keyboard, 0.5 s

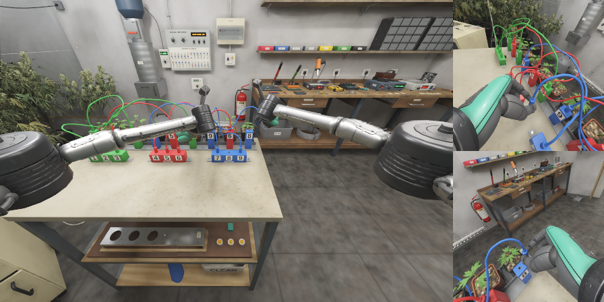R 145 290 643, -37 70 62, 87 2 50, 2, tips 17 36 124, 16 59 126, 7 45 63, -11 43 56, -22 42 50. L -130 298 542, 16 70 69, 98 -5 -18, 1, tips 17 -36 125, 16 -59 126, 7 -45 62, -10 -44 56, -22 -41 51. Base. Head 0 28. Camera 450, 0 58 81, 100 0 0

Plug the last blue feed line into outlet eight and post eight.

R> a14 f3 i2 l1 x1 L> d1 x1
